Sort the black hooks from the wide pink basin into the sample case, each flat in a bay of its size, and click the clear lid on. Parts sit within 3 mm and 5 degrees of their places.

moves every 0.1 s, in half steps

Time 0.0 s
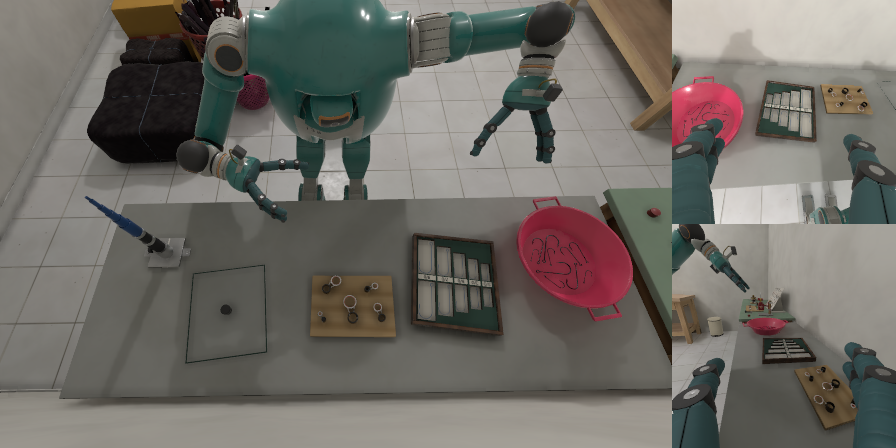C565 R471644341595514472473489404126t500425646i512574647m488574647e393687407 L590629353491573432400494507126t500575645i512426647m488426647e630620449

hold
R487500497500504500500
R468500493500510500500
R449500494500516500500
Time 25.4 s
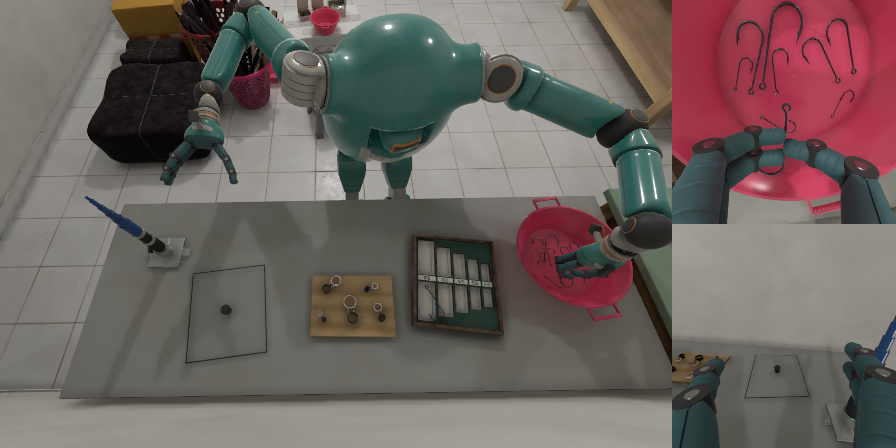C565 R416646349504514401401489495126t500425646i512574647m488574647e435630478 L645690303503600490597495478000t500508629i512494630m488494630e669640379

L404464486479498497500
L400472485479498499500
L399480483484498502500
L399488481491498504500
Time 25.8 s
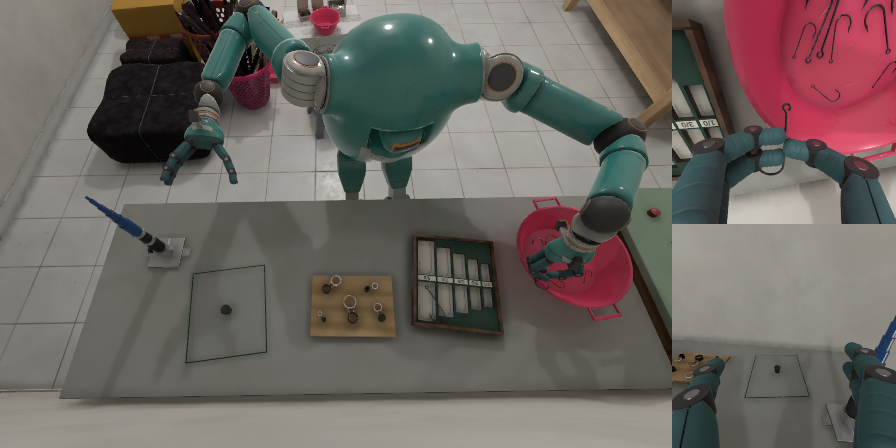C565 R416646349504514401401489495126t500425646i512574647m488574647e435630478 L624684299505597476598490481000t500508629i512494630m488494630e665642372

L398496479498498507500
L399504481504498507500
L401514481512498505500
L400522479517498504500
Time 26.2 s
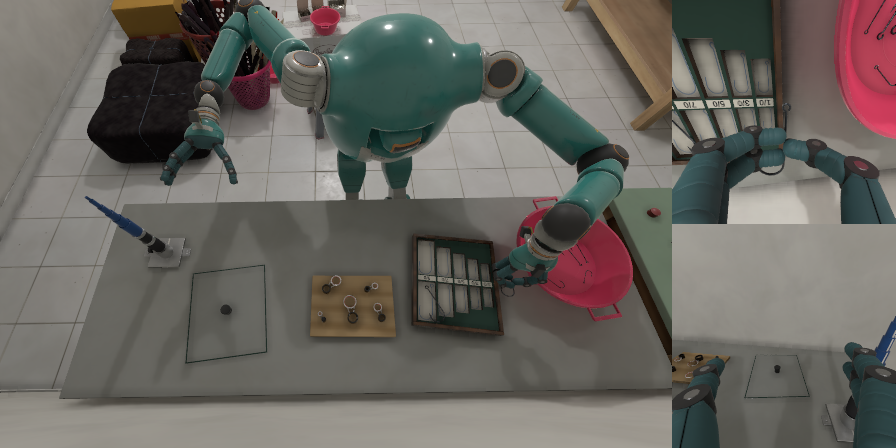C565 R416646349504514401401489495126t500425646i512574647m488574647e435630478 L601684295501598478598495483000t500508629i512494630m488494630e653648357

L403534480521498503500e422508430
L405542482523498503500m500502500e421498437
L411544480520496499500e417504446
L417542481516496498500
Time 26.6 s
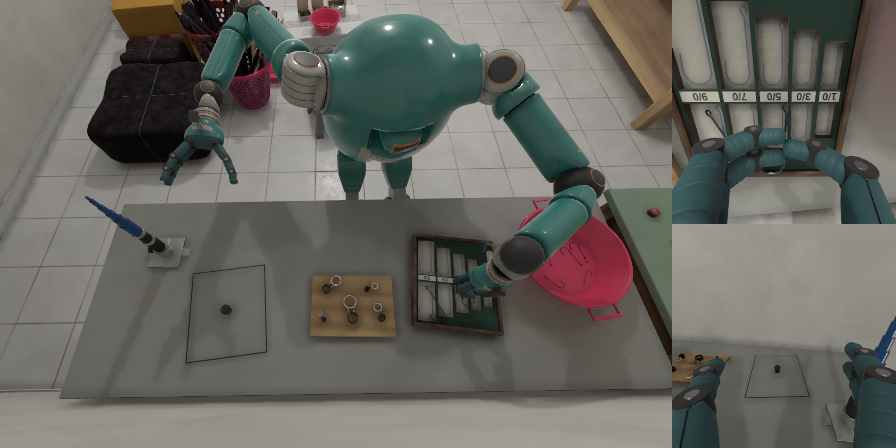C565 R416645349504514401401489495126t500425646i512574647m488574647e435630478 L580693291500600495599499484000t500508629i512494630m488494630e634650343

R500500500 L439540488510498500500
L464532494
L485518497
L496506499
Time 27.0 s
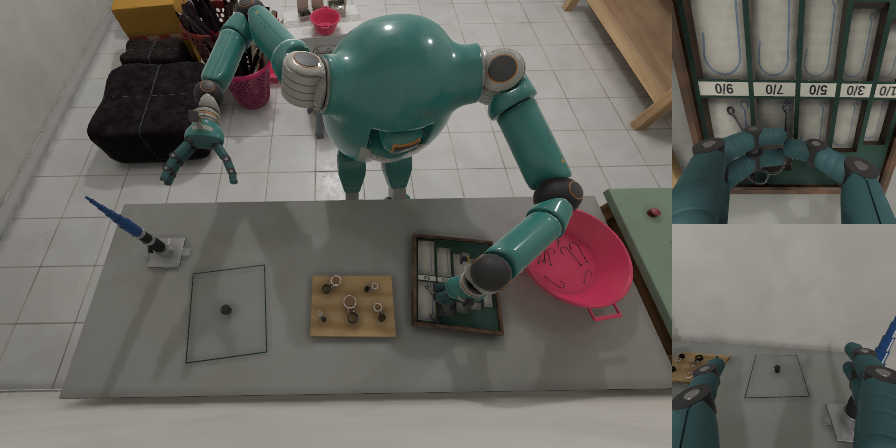C565 R416646349504514401401489495126t500425646i512574647m488574647e435630478 L571700289501600500599499485000t500508629i512494630m488494630e625652339

hold
hold
L501504498
L501510498500498500500
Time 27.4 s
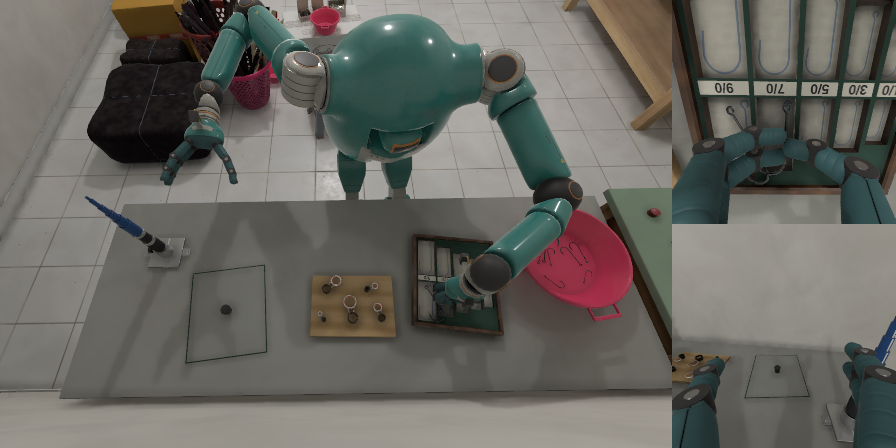C565 R416645349504514401401489495126t500425646i512574647m488574647e435630478 L571700289501600499599499485000t500508629i512494630m488494630e625653339

L501512498
L500510500
L500506500
L500506500
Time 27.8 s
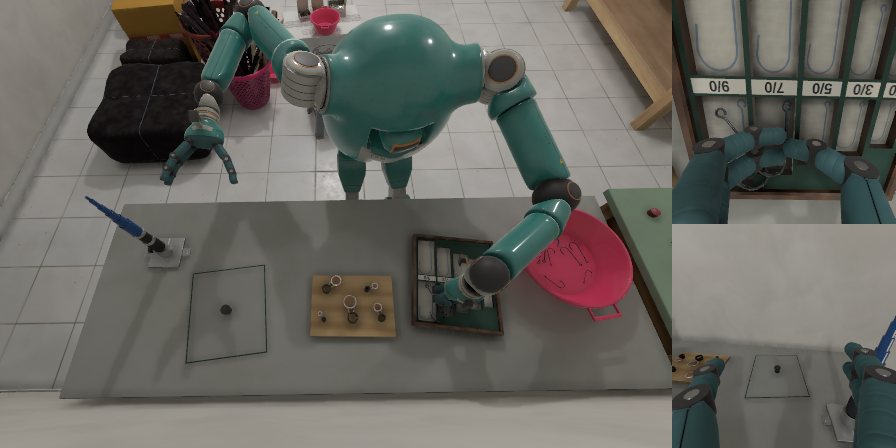C565 R416645349504514401401489495126t500425646i512574647m488574647e435630478 L571702289500600499599499486000t500508629i512494630m488495630e625653340

hold
hold
L500502500
L500500500
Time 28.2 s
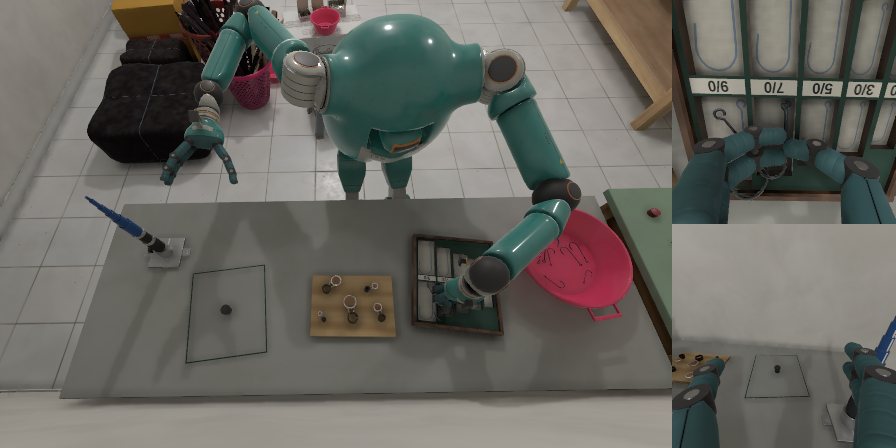C565 R416646349504514401401489495126t500425646i512574647m488574647e435630478 L571702289500600499599499486000t500508629i512494630m488495630e625654340

L500498500
hold
hold
hold
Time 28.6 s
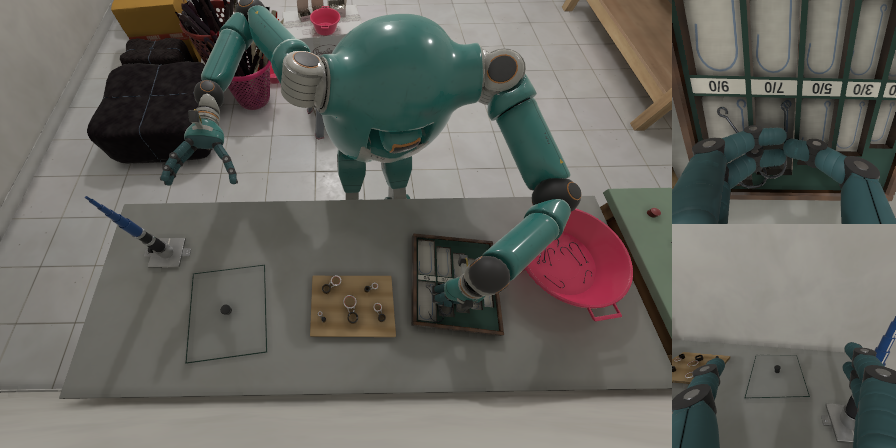C565 R416645349504514401401489495126t500425646i512574647m488574647e435630478 L571702289501600499599499486000t500508629i512494630m488495630e625653340

Lt500498499i500501500m500501500
Lt500500499i500501500m500501500
Lt500502500i500498500m500498500
Lt500503500i500497500m500497500
Lt500504500i500496500m500496500
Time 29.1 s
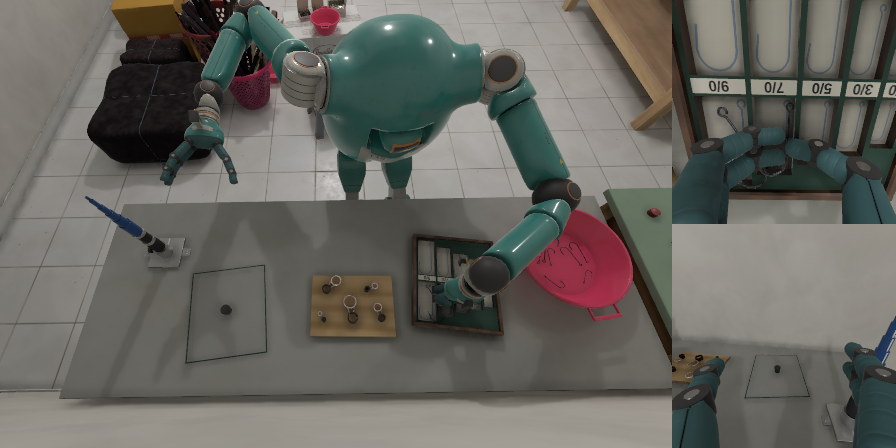C565 R416645349504514401401489495126t500425646i512574647m488574647e435630478 L571702289501600499599499486000t500510629i512493630m488494630e625653340

Lt500502500i500496500m500495500
hold
hold
L504492501
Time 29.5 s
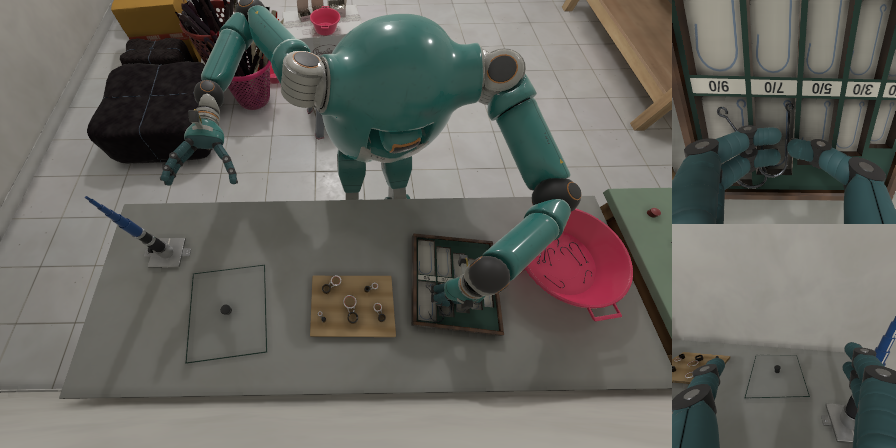C565 R416646349504514401401489495126t500425646i512574647m488574647e435630478 L571702289501600499599499486006t500512629i512489630m488489630e625653340

L511478504500498500500
L529466509495494497500
L556462519489490496500
L576464527482486494500
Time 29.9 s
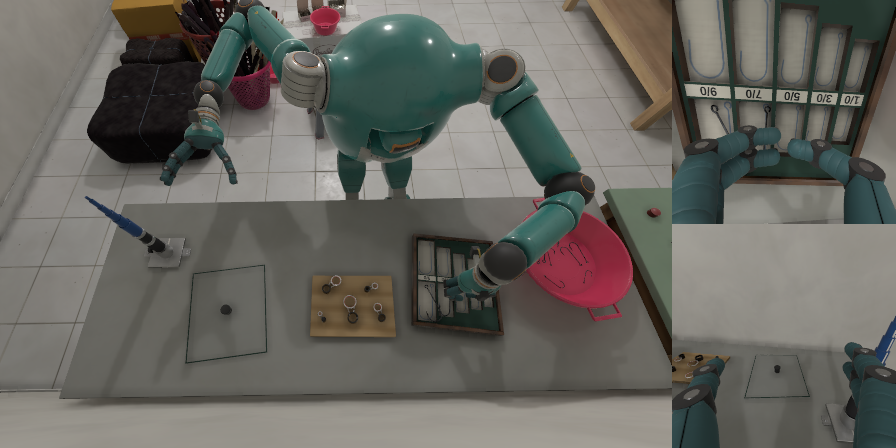C565 R416646349504514401401489495126t500425646i512574647m488574647e435630478 L580694292503600493600497492006t500512629i512489630m488489630e632651342

L588466530477484491500
L590470532476484487500
L590470532476486487500
L590474532481486488500
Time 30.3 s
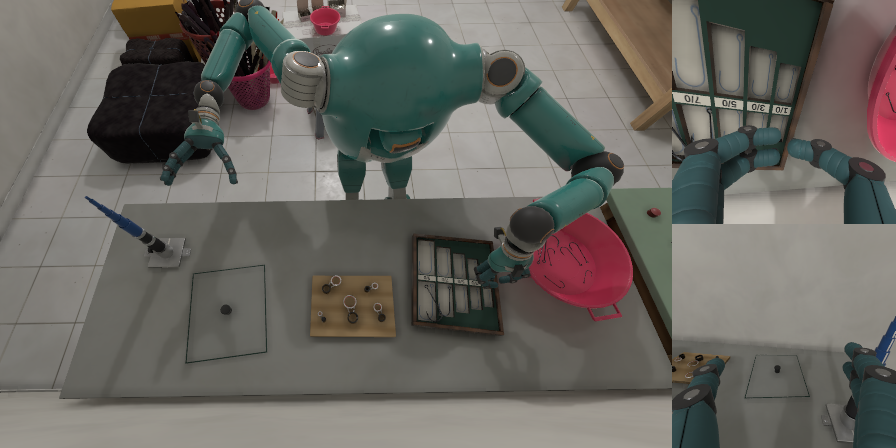C565 R416646349504514401401489495126t500425646i512574647m488574647e435630478 L600687298513596476599487505006t500512629i512489630m488489630e649647354

L591478530485484489500
L593484529491484490500
L593490529499484494500
L593498529504484501500
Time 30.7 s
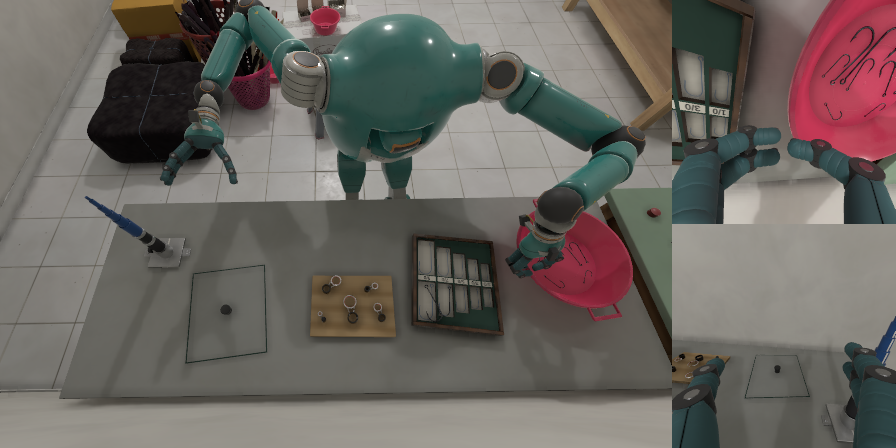C565 R416645349504514401401489495126t500425646i512574647m488574647e435630478 L621684305522594473597483518006t500512629i512489630m488489630e662641367

L595508529510484506500e543462568
L595518529513484509500
L593524527516484515500
L593530527519484520500
